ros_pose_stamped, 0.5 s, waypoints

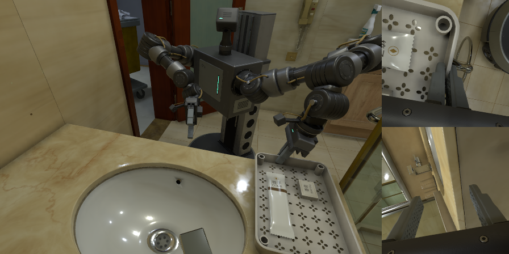R 408 293 27, 51 83 -24, -13 -20 -97, 66. L 235 565 26, 21 -20 -96, -69 -72 0, 4. Camera 705 837 467, -40 -72 -57, -88 48 0
right_pose: {position: {x: 0.4082, y: 0.2926, z: 0.0275}, orientation: {x: -0.757, y: 0.218, z: -0.167, w: 0.593}}
right_gripper: {position: 0.0662}
left_pose: {position: {x: 0.2345, y: 0.5653, z: 0.0265}, orientation: {x: 0.918, y: -0.370, z: 0.135, w: 0.055}}
left_gripper: {position: 0.0039}

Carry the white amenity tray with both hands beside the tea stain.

right_pose: {position: {x: 0.4038, y: 0.2981, z: 0.0289}, orientation: {x: -0.758, y: 0.215, z: -0.165, w: 0.594}}
left_pose: {position: {x: 0.3447, y: 0.4135, z: 0.0264}, orientation: {x: 0.925, y: -0.351, z: 0.139, w: 0.050}}
left_gripper: {position: 0.0001}
